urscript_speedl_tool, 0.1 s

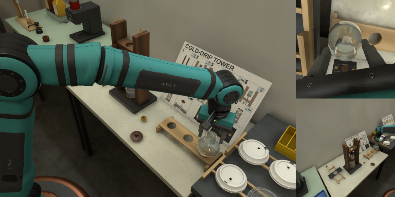R 225 668 546, 0 100 0, -91 0 41, 64. Base. Camera 804, 0 67 75, 100 0 0

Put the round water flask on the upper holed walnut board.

speedl(in_tool([-0.004, 0.001, -0.001, -0.01, -0.03, 0.00]), a=5)
rq_move(196)
set_base([0.000, 0.000, 0.00])
